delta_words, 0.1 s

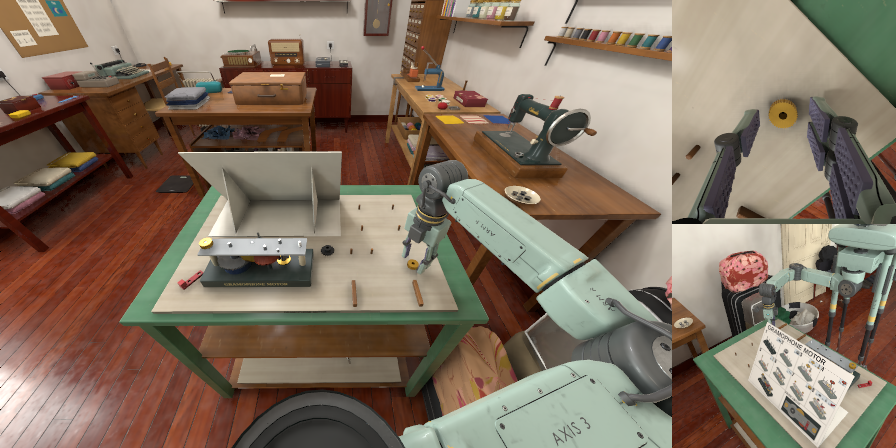R 214 505 423, 0 100 1, 64 1 -77, 48. Camera 1316, 0 67 74, 100 0 0

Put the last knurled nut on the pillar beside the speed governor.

R left 1 down 2
